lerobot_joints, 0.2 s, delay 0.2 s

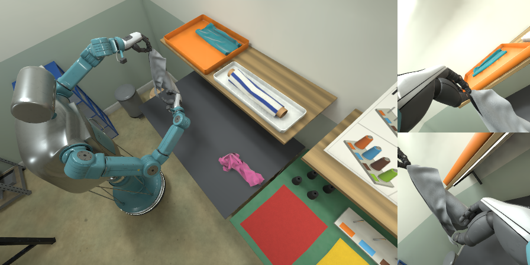R joints 45 16 -17 81 95 -64 24, 559 -42 276, -34 93 -14, 94 34 1, 30, tips 15 24 125, 21 69 126, 4 69 126. L joints 110 10 -63 88 33 -107 65, 593 53 513, 46 10 -88, -86 -18 -47, 0, tips 15 -45 122, 24 -53 124, 4 -52 124. Torso joints 299. Base. Camera 367 -798 1073, 21 47 -86, 79 -59 -13
{"right_j1.pos": 44.9, "right_j2.pos": 15.9, "right_j3.pos": -16.6, "right_j4.pos": 80.9, "right_j5.pos": 95.0, "right_j6.pos": -63.9, "right_j7.pos": 24.1, "right_grip.pos": 31, "right_thumb_x.pos": 14.8, "right_thumb_y.pos": 24.5, "right_thumb_z.pos": 124.8, "right_index_x.pos": 20.9, "right_index_y.pos": 69.3, "right_index_z.pos": 125.5, "right_middle_x.pos": 4.4, "right_middle_y.pos": 69.3, "right_middle_z.pos": 125.8, "left_j1.pos": 110.1, "left_j2.pos": 10.1, "left_j3.pos": -63.1, "left_j4.pos": 88.3, "left_j5.pos": 32.6, "left_j6.pos": -106.7, "left_j7.pos": 65.4, "left_grip.pos": 0, "left_thumb_x.pos": 14.8, "left_thumb_y.pos": -45.3, "left_thumb_z.pos": 122.1, "left_index_x.pos": 24.3, "left_index_y.pos": -52.7, "left_index_z.pos": 123.8, "left_middle_x.pos": 3.9, "left_middle_y.pos": -52.4, "left_middle_z.pos": 123.8, "t1.pos": 298.7, "forward.pos": 0.0, "left.pos": 0.0, "turn_left.pos": 0.0}

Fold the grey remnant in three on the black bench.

{"right_j1.pos": 44.8, "right_j2.pos": 14.1, "right_j3.pos": -18.0, "right_j4.pos": 81.1, "right_j5.pos": 93.2, "right_j6.pos": -62.2, "right_j7.pos": 24.7, "right_grip.pos": 31, "right_thumb_x.pos": 14.6, "right_thumb_y.pos": 24.1, "right_thumb_z.pos": 124.8, "right_index_x.pos": 20.9, "right_index_y.pos": 69.7, "right_index_z.pos": 125.8, "right_middle_x.pos": 4.4, "right_middle_y.pos": 69.2, "right_middle_z.pos": 125.9, "left_j1.pos": 110.1, "left_j2.pos": 10.1, "left_j3.pos": -63.1, "left_j4.pos": 88.3, "left_j5.pos": 32.6, "left_j6.pos": -106.7, "left_j7.pos": 65.4, "left_grip.pos": 0, "left_thumb_x.pos": 18.3, "left_thumb_y.pos": -66.9, "left_thumb_z.pos": 111.2, "left_index_x.pos": 20.2, "left_index_y.pos": -38.9, "left_index_z.pos": 117.3, "left_middle_x.pos": 4.5, "left_middle_y.pos": -45.7, "left_middle_z.pos": 120.7, "t1.pos": 298.7, "forward.pos": -0.1, "left.pos": 0.0, "turn_left.pos": 0.0}
